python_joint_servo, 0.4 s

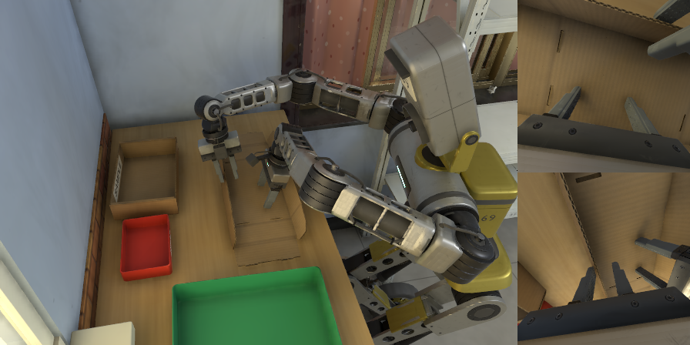R joints 94 31 -89 63 -70 97 -65, 525 -176 64, -20 23 -95, -97 -16 16, 31. L joints 108 -18 -111 73 -82 73 -81, 423 -150 17, 30 5 -95, 17 -99 0, 80. Torso joints 224. Base. Camera 453 740 940, -1 -73 -69, -100 2 -1
right.servo_j([1.644, 0.542, -1.554, 1.092, -1.229, 1.694, -1.127])
right.gripper.move(0.031)
left.servo_j([1.892, -0.322, -1.933, 1.267, -1.432, 1.278, -1.421])
left.gripper.move(0.080)
torso.move(0.224)
base.move(0.000, 0.000, 0.000)

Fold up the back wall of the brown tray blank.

right.servo_j([1.693, 0.563, -1.549, 1.164, -1.321, 1.601, -1.108])
right.gripper.move(0.021)
left.servo_j([1.905, -0.238, -1.904, 1.305, -1.398, 1.293, -1.487])
left.gripper.move(0.050)
